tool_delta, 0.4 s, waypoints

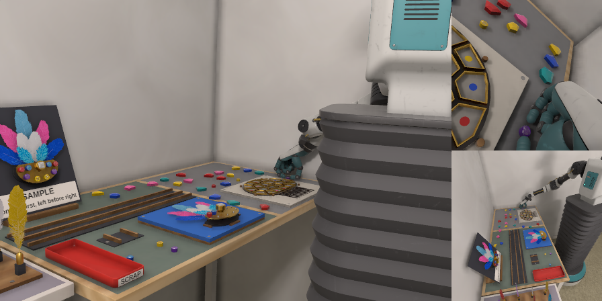R 242 393 1618, 0 100 0, -83 0 56, 10, tips 18 29 106, 18 64 108, 6 43 74, -10 41 66, -21 39 60. Base. Camera 391, 1 18 98, 100 -4 0

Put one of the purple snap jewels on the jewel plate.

R500500502500500500501t500500501i500501500m500500499r500500499l500500500 B500500500
